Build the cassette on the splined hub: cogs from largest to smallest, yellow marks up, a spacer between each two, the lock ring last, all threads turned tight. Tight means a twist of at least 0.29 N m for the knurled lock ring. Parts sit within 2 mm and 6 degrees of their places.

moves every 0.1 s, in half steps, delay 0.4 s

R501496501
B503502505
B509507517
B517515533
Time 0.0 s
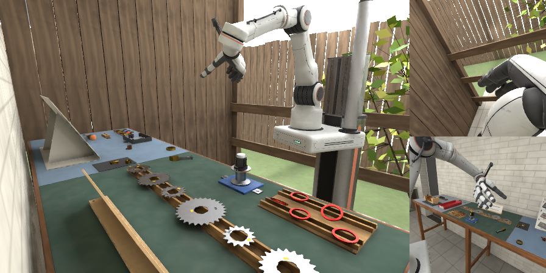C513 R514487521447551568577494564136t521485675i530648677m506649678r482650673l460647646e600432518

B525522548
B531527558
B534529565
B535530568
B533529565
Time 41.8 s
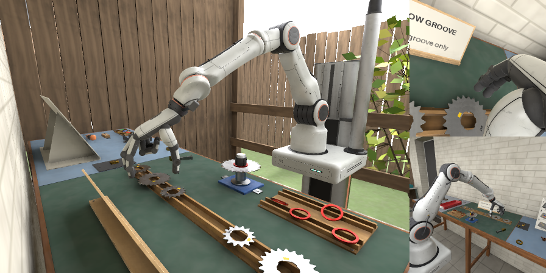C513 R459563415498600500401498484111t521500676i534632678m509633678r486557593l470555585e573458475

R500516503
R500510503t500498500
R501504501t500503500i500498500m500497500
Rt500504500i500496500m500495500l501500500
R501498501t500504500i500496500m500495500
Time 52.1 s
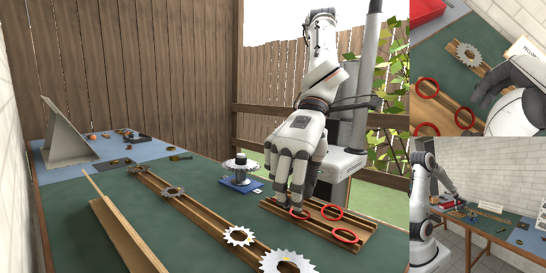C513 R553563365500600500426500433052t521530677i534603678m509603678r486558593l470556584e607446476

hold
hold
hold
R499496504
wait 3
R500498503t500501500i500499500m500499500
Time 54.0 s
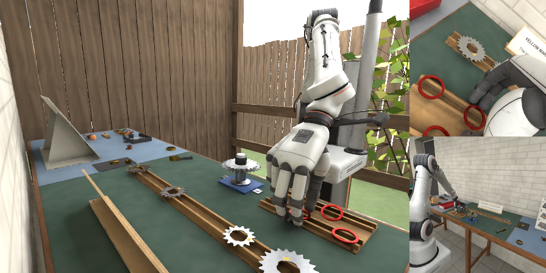C513 R553569364500600500422500437050t521531676i534602678m509602678r486558593l470556584e606448471

R499498501i500495500m500495500
Rt500505500i500495500m500495500
Rt500505500
Rm500499500
Rt500503499m500498499
Rt500505499i499498500m500497499r500500496l500500496
R500498503i499498499l501500496
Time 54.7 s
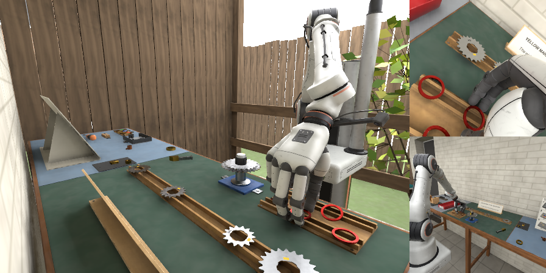C513 R553569364500600500422500437042t521534677i534596678m509597678r486558593l470556584e606448471

R500494503t500506499i500497499m500496499r500500496
R499486504r500500496l501501496
R497466506r500500496
R493448513r500501496l500501497
R483436531r499501497l500501497
R473430552
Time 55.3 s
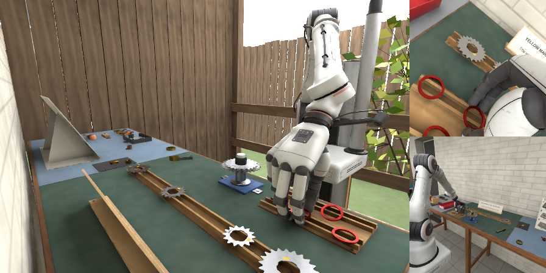C513 R553569364500600500422500437038t522535677i533594678m509596678r486557589l470556581e606448471

R464432568r499502498
R459438575
R457450581
R452458585
R451476589
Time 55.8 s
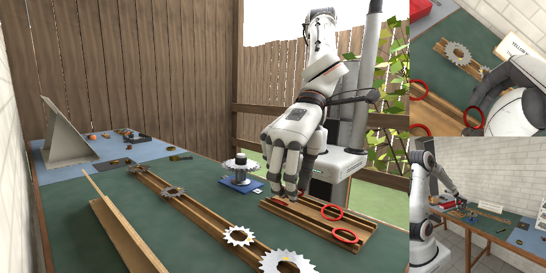C513 R549556370499600500422499437038t522536677i534594678m509595678r486558584l470558576e608444481

R451488589
R452496585
R455498579
R466502562501500501500
R479504541
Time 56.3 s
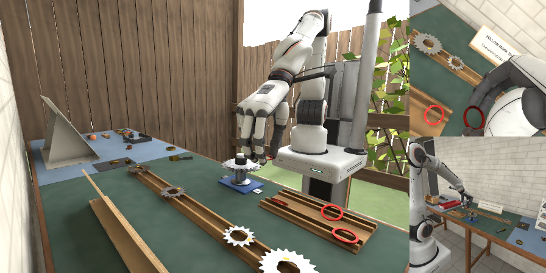C513 R537544392500600499422499437038t522536677i534594678m509595678r486559583l469558575e614441498

R489510520
R496512507
R500508503
hold
hold
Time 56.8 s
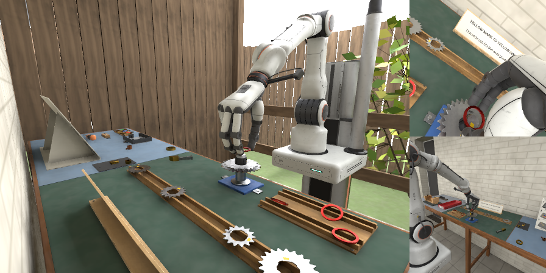C513 R527545411500600499422499437038t522536677i534594678m509595678r486559583l469558575e618441504

hold
hold
R500496500
hold
R500498500
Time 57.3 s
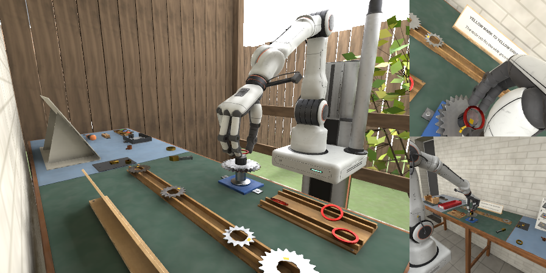C513 R527547412499600500422499437038t522536677i534594678m509595678r486559583l469558575e618441503

R500498500
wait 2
R499498501
R499502501
R499506501
R500510500
R500512500
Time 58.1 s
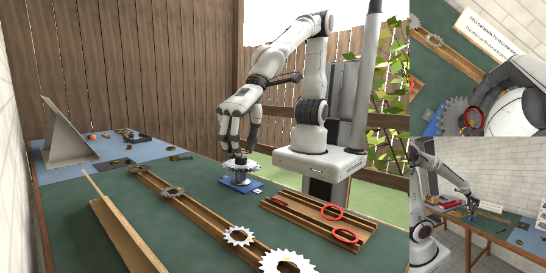C513 R527547411499600500422499437038t522536677i534594678m509595678r486559583l469558575e617441503

R499514501
R500512503
R500512503
R501508501
Rt500504499m500497499
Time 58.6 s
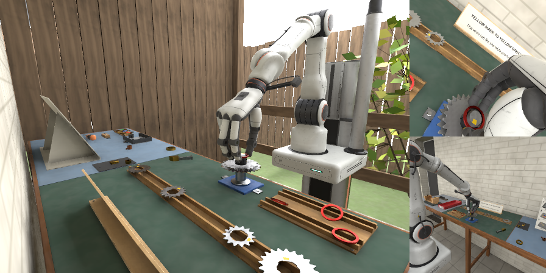C513 R526550411499600500422500437038t522536677i534594678m509595678r486559583l469558575e616441502

R500498500t500501500i500499500m500499500
Rt500499500i500501500m500501500l500500501
R500498503t500499500i500502500m500502500l500500501
Rt500498500i500503500m500502500l501500500
Rt500498500i500503500m500503500l501500499
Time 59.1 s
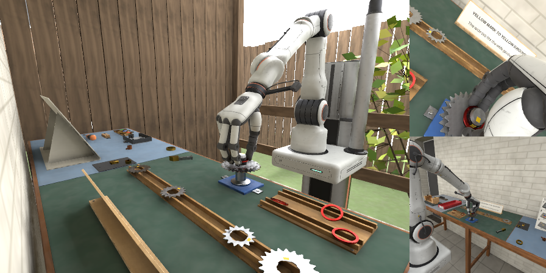C513 R526553411499600500422499437038t521535676i534594678m509596678r486559583l469558575e615441501

Rt500496500i500503500m500503500
Rt500496500
Rt500496500
Rt500499500i500501500
hold
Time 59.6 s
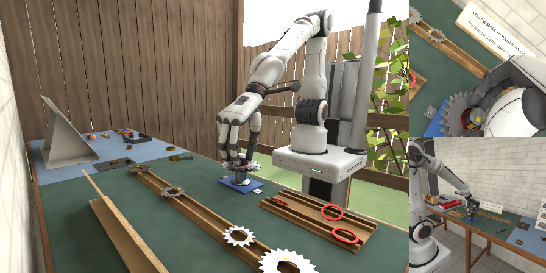C513 R526553411499600500422499437044t521533677i534597678m509599678r486560583l469558575e615441501

hold
R500490500
R500482497t500498500i500504500m500504500r500499502l500499502
R501470484t500492500i500510500m500509500r500497504
R503460469t500487500i500515500m500514500r500497505l501497504
R505462443t500484500i500517500m500516500r501497505l502497504
R507476422500498500500t500483500i500517500m500517500r500500503l502498504
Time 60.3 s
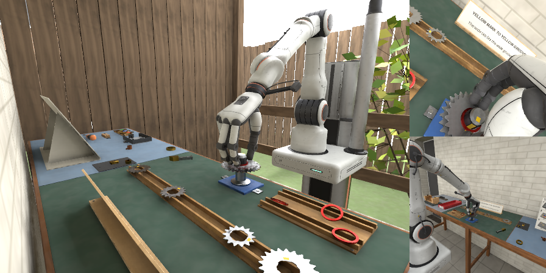C513 R526552411499600500422499437049t521530677i534599678m509600678r485560583l469558575e615441501

R507488408t500489500r500500503
R506494402r500500503l500500502
R508496401r500500503
R509498402l500501502
R508498404497498503500r500501502
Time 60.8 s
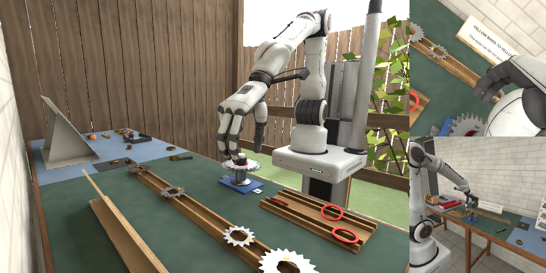C513 R527545399499600500423499437087t521512677i534621678m509620678r486556589l470554580e612441497

R508498404
R508498404496498501500l500501501
R508504404
R508518407
R508534409
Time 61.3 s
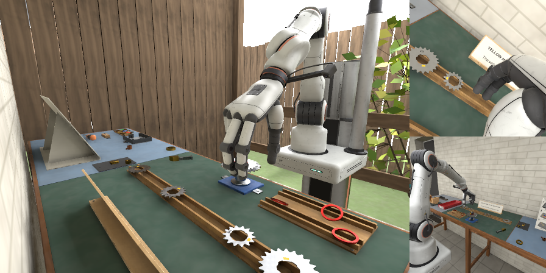C513 R529544371499600501423500436099t521506677i534626678m509626678r486556593l470555583e603445479

R505546412496498501500
R505552418
R505554426
R504548436
R501530462
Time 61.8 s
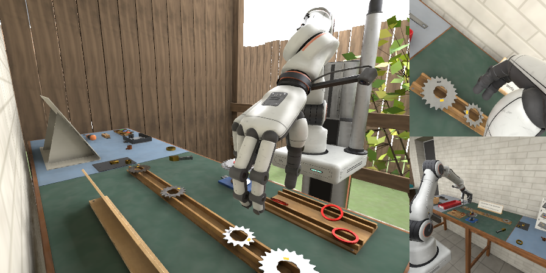C513 R532549344499600500424499436099t521506677i534626678m509626678r486557594l470555584e597455459

R501512482
R499500496
hold
hold
hold
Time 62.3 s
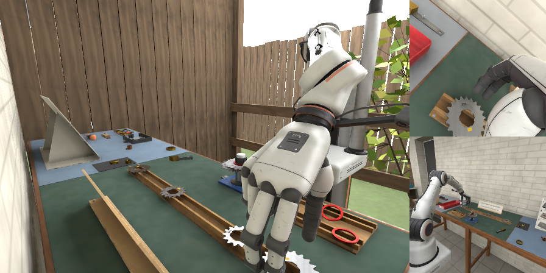C513 R533563325499600500424499435099t521506677i534626678m509626678r486557594l470556584e593469443

hold
hold
hold
R500494503
hold
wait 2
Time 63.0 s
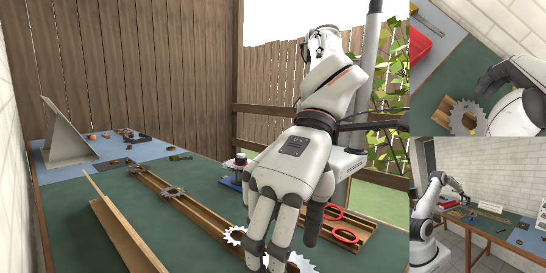C513 R533564324498600499424498435099t521506677i534626678m509626678r486557594l470556584e593469443

R500498503t500502500i499498500m500499500
R499502504t501506500i499496500m500497499r500500498l501500499
R499508504t500502500i500498500m500499500r499500500l501500500
R499514504m500499500
R500518503i500501500r500500501l500500501
R500518503
R500510503
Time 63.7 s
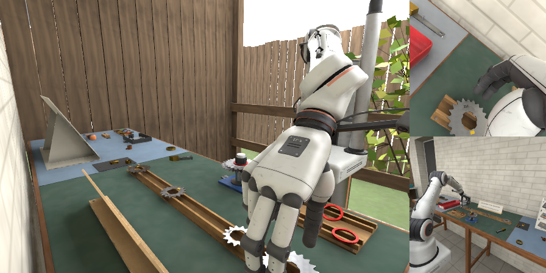C513 R532564324498600499424498435093t521510677i533623678m509624678r486557593l470556584e593469443

R500502503
hold
hold
Rt500503500i500496500m500497500
Rt500505500i500494500m500495500
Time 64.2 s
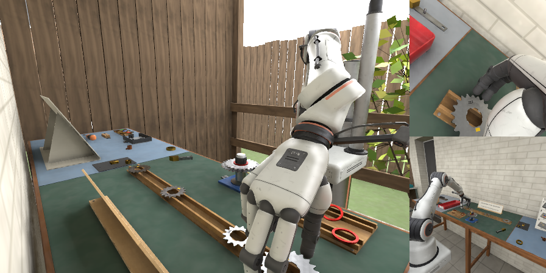C513 R532569324498600499424498435094t521509677i534624678m509624678r486557594l470555585e592471442

Rt500505500m500495500
Rt500505500i500495500m500495500
Rt500501500i500499500m500499500
Rt500504500i500498500m500499500r500500499l500500499
Rt501508500i500497500m500498499r500500496l501500496
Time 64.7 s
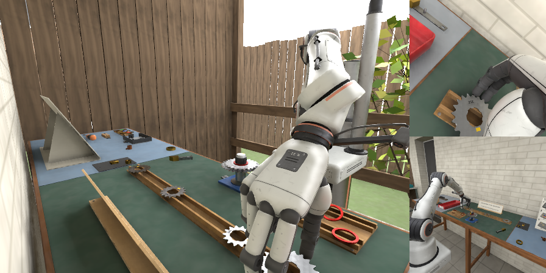C513 R532569324498600499424498435087t521512677i533620678m509621678r486557594l470555585e592471442

Rt501510500i500496500m500496499
Rt501510500i500494500m500495499r500500496l501501496
R500490503r500500496l501501496
R500482503r500500496
R500462508500502500500i499494500r500501496l500501497
R500444517500506500500r500501496l500501497
R499430541500510500500
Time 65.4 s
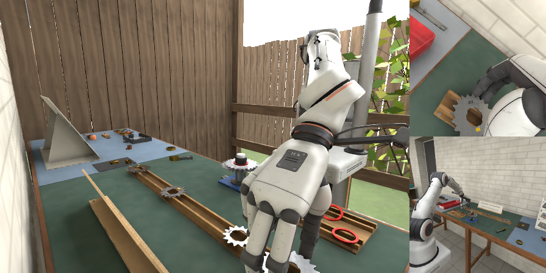C513 R532569324498600499424498435083t522514677i534618678m509618678r486557590l470556580e592471442

R496428564500516500500m500496500r499501496l500501497
R493430583500520500500
R493438592503520500500
R494450600503522500500r500502498l500501499
R494464603501522499500
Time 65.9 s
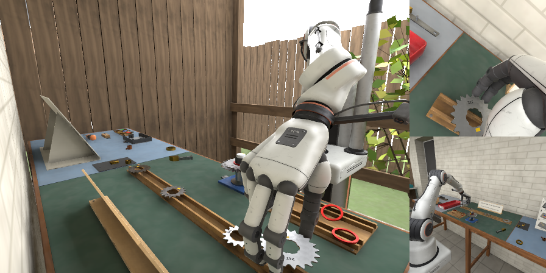C513 R532559328498600499421498438082t522514677i534618678m509618678r486557583l470558575e594465446

R492480608501522499500
R491492609504524499500r499502499
R492498608504524499500
R494498606503524500500
R492496608503524500500
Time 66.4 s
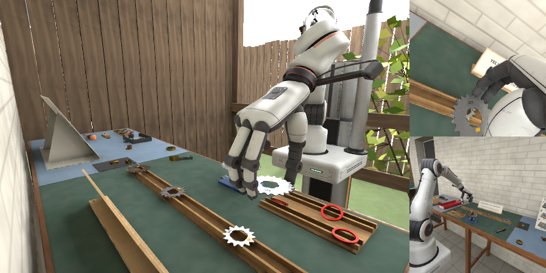C513 R531545353498600498411497455082t522514677i534618678m509618678r486559580l469559573e600451465

R492496608504522499500
R491498609504522499500
R492500608503524500500
R493504595503522500500
R495506579503520500500
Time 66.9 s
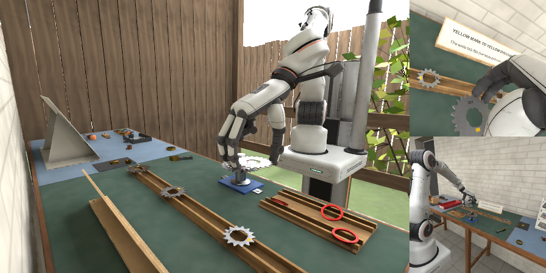C513 R528544382497600498403497476082t522514677i534618678m509618678r485561579l469559572e606444482

R497512551504514499500
R499514527504508499500
hold
R499500504
hold
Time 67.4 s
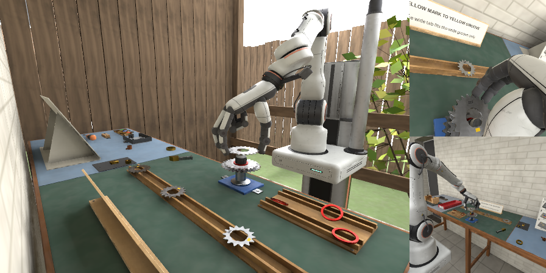C513 R527545408497600498400497496082t522514677i534618678m509618678r485561579l469559572e613441496

hold
hold
hold
hold
hold
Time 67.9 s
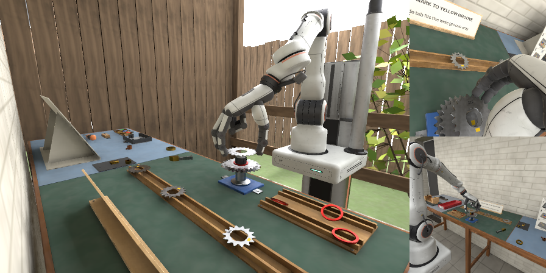C513 R526547411498600500400498499082t522514677i534618678m509618678r485561579l469559572e613441496

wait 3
R501498501
hold
Rt500510500
hold
hold
R499498501
R499502501
R499506501
R499510501
R499512501
R500514503
R500514503
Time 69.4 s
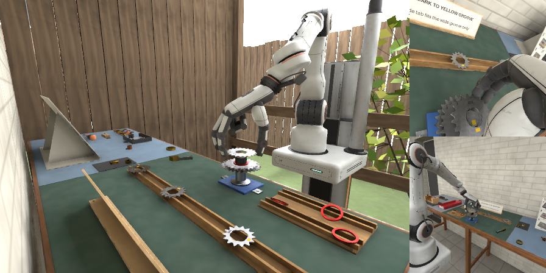C513 R526548411498600500400498499082t521514677i534618678m509618678r485561579l469559572e613441495

R500512503
R501506501
R501502501t500507500i499496500m500497500
Rt500502500i500499500m500499500
Rt500499500i500501500m500501500
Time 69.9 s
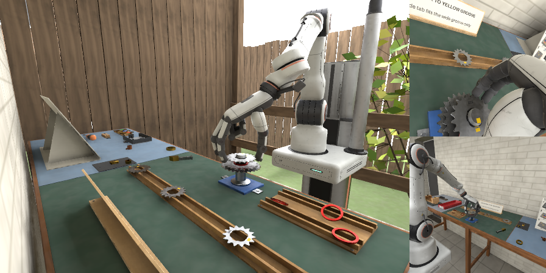C513 R526552411498600500400498499082t521514677i534618678m509618678r485561579l469559572e611442494

Rt500499500i500501500
Rt500498500i500502500m500502500
Rt500498500i500503500m500503500
Rt500496500i500504500m500504500
hold
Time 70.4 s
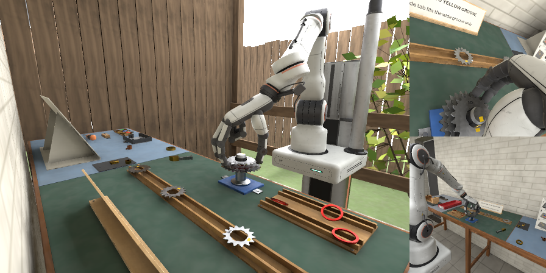C513 R526553411498600500400498499084t521513677i534619678m509619678r485561579l469559572e611442493

Rt500498500i500502500m500502500r500499502l500499502
Rr500497509l501497507
Ri500501500m500501500r500499507l501498505
Rr500499504l501498507
Rr500500503l501499506
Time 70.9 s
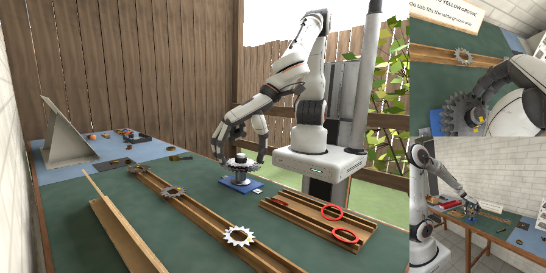C513 R526553411498600500400498499093t521509677i534623678m509623678r485561579l469559572e611442493

hold
Rr500500503
Rr500500503
R499492501r500500503
R501484499t500501500i500497500m500497500r500499503l501500501
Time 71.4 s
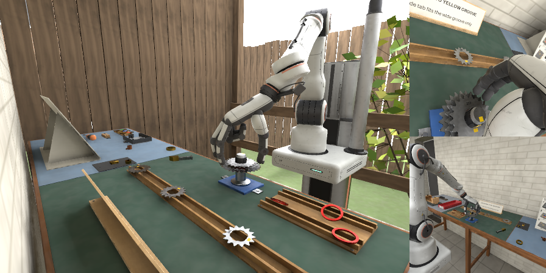C513 R526553411498600500400498499094t521509677i534624678m509624678r486558588l469556583e611442493

R510468487500494500500t500507500i500492500m500492500
R520456472500488500500t500510500i500488500m500488500
R532460450500484500500t500510500i500488500m500488500
R543472430500480500500t500510500i500488500m500488500
R550486421500476500500t500509500i500495500m500495500
R552494419499476499500t500509500i500495500m500495500
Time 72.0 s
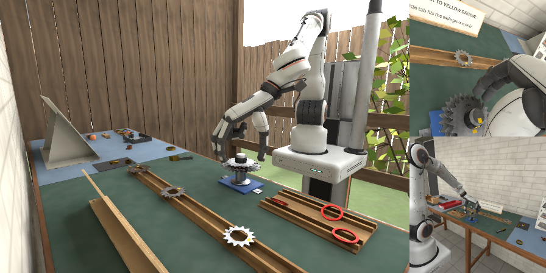C513 R527550410498600500400498497089t521510677i534621678m509621678r486557593l470556585e612442494

R555498416497476497500t500502499m500497499l500500499
R553498415497476497500t501511498i499491499m500491498r500500497l500500497
R553500415499474499500t500502500i500499500m500499500r500500501l500499500
R553506418499476499500t501508499i500496499m500497499r500500499l500500499
R553520418497476497500t500497501i500503500m500503501r500500502l501500501
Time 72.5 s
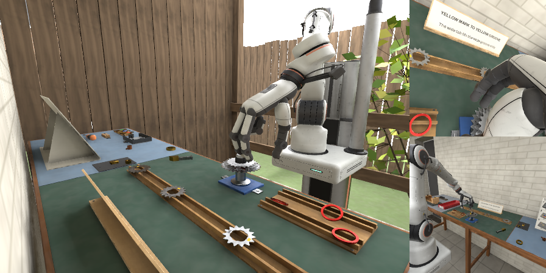C513 R539544391497600501402498478059t521526677i534606678m509606678r486557593l470556585e612442490

R550536421497476497500i500502500
R548548426499478499500
R546554428499480499500
R542554435496480499500
R535550445496480499500
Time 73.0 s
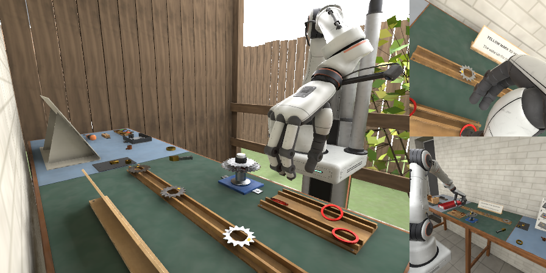C513 R554547367498600501410499456046t522534676i533600677m509601677r486557593l470555584e610445478

R522532466496488499500
R511516483496494499500
R503504494
hold
R500496503500500500500
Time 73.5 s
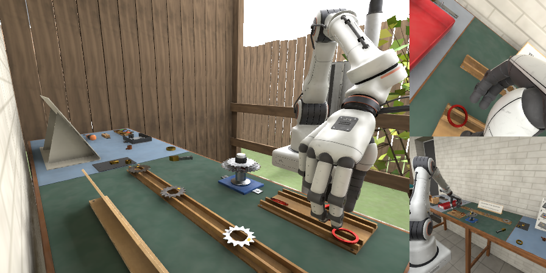C513 R566561348499600501420500439051t522530677i533603678m509603678r486557594l470555584e609451463

hold
R500496503
Rt500501500i500501500
R499498501i500499500m500499500
R499502501
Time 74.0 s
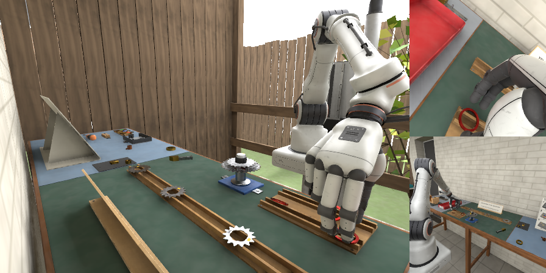C513 R567564345499600500422499437051t522530677i533603678m509603678r486557594l470555584e609452461

R499508501
R499514501
R499516501
R500516503
R500510503
R501504501
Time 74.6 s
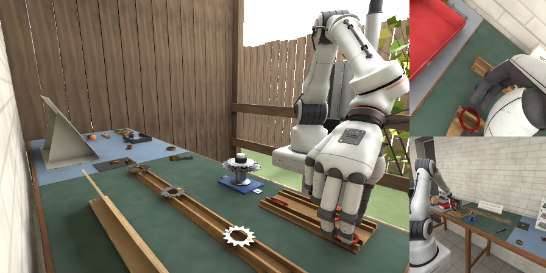C513 R567566345499600500422499437050t522531677i533602678m509602678r486557594l470555584e609453460

hold
Rt500503500i500498500m500498500
Rt500505500i500496500m500495500
hold
Rt500506500i500496500m500495500
Rt501506499i500496500
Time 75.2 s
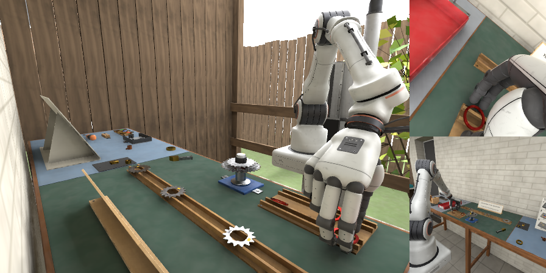C513 R567569345499600500422500437050t521531677i533602678m509602678r486557594l470555584e608454458

Rt501505499i500499500m500499500r500500499
Rt501507499i500499500m500498499r500500496l500501497
R499494501l501500496
R497486503m500497499r500500496l501500496
R496468507t500505499i500498500m500496499r500500496l501501496
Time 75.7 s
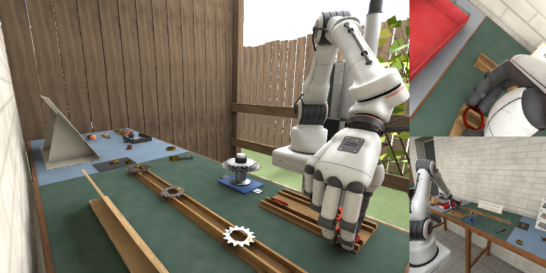C513 R567569345500600500422500437040t521534677i533596678m509596678r486557594l470555584e608454458

R493448516r500500496l500501497
R482434533r500501496l500501497
R469430551r500501497l500501497
R461432568
R457438575t499505499r499502498
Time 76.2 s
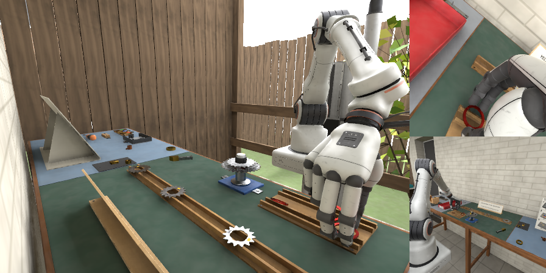C513 R566565345499600500422499437038t522536677i534596678m509596678r486557588l470556579e608453460

R452448582
R450462585
R447476588
R447488588
R447496591
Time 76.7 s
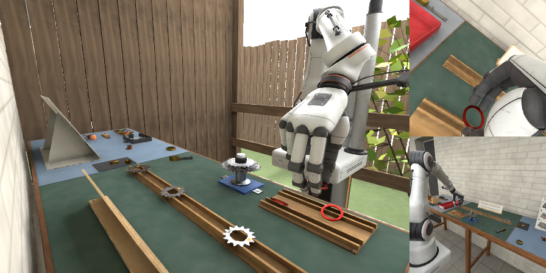C513 R557548361499600499422499437038t521536677i534596678m509596678r486559583l470558575e609445477

R447498591500500500500
R447496591
R448496587
R450496582
R452498579
